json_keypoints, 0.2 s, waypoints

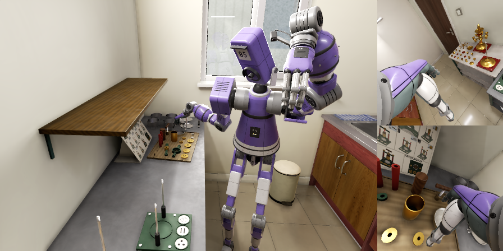R -237 -605 88, 5 1 -100, -16 -99 -1, 71, tips 15 -12 123, 15 103 125, 6 44 74, -10 40 66. L 586 122 620, 0 0 -100, -100 0 0, 96, tips 15 12 123, 21 -106 124, 4 -106 125, -13 -107 122. Base. Camera 1240 104 783, -85 -36 -38, -39 92 0
{"right": {"points": [-242.5, -605.3, 207.5, -229.5, -559.9, 88.2, -244.3, -649.3, 87.0], "thumb": [14.9, -12.3, 122.7], "index": [15.1, 103.1, 124.6], "middle": [6.0, 43.6, 74.0], "ring": [-9.8, 40.0, 66.0]}, "left": {"points": [585.8, 121.8, 740.0, 527.8, 121.5, 620.0, 643.8, 121.5, 619.9], "thumb": [15.1, 12.0, 123.1], "index": [21.1, -105.7, 124.2], "middle": [4.0, -106.2, 125.3], "ring": [-12.5, -106.9, 121.5]}, "base": [0.0, 0.0, 0.000]}

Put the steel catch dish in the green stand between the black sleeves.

{"right": {"points": [-276.1, -619.5, 187.6, -264.9, -576.8, 67.2, -285.9, -664.9, 68.1], "thumb": [14.9, -12.5, 122.6], "index": [15.1, 105.2, 123.8], "middle": [5.8, 43.9, 73.5], "ring": [-9.8, 40.1, 65.6]}, "left": {"points": [586.1, 121.5, 739.6, 528.1, 121.5, 619.6, 644.1, 121.6, 619.6]}, "base": [0.6, -0.2, 0.001]}
